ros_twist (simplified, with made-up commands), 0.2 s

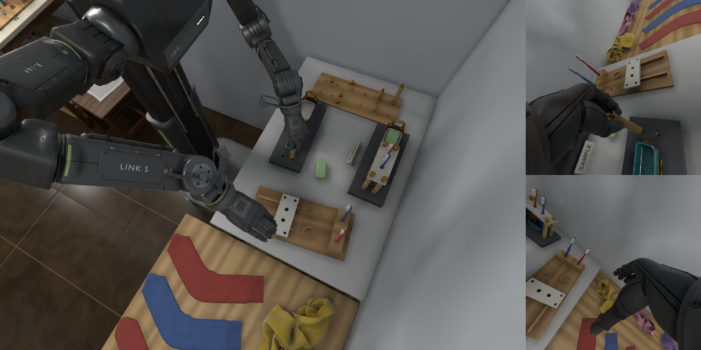R 470 -321 336, 0 0 -100, 100 0 0, 81, tips 13 -10 103, 18 89 104, 3 90 105, -11 90 102, -24 88 86. L 423 -12 139, 0 -1 -100, -70 71 0, 8, tips 13 -30 104, 20 -50 105, 5 -52 105, -9 -36 47, -19 -35 42. Base. Camera 613 -443 978, -25 32 -92, 88 46 -8

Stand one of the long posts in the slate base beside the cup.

right_twist: {linear: {x: 0.000, y: 0.000, z: 0.000}, angular: {x: 0.00, y: 0.00, z: 0.00}}
right_gripper: {position: 0.081}
right_thumb: {thumb_x: 0.000, thumb_y: 0.000, thumb_z: 0.000}
right_index: {index_x: 0.000, index_y: 0.000, index_z: 0.000}
right_middle: {middle_x: 0.000, middle_y: 0.000, middle_z: 0.000}
right_ring: {ring_x: 0.000, ring_y: 0.000, ring_z: 0.000}
right_little: {little_x: 0.000, little_y: 0.000, little_z: 0.000}
left_twist: {linear: {x: -0.004, y: 0.010, z: -0.006}, angular: {x: -0.04, y: -0.08, z: 0.00}}
left_gripper: {position: 0.000}
left_thumb: {thumb_x: 0.000, thumb_y: 0.000, thumb_z: 0.000}
left_index: {index_x: 0.000, index_y: 0.000, index_z: 0.000}
left_middle: {middle_x: 0.000, middle_y: 0.000, middle_z: 0.000}
left_ring: {ring_x: 0.000, ring_y: 0.000, ring_z: 0.000}
left_little: {little_x: 0.000, little_y: 0.000, little_z: 0.000}
cmd_vel: {linear: {x: 0.000, y: 0.000}, angular: {z: 0.00}}
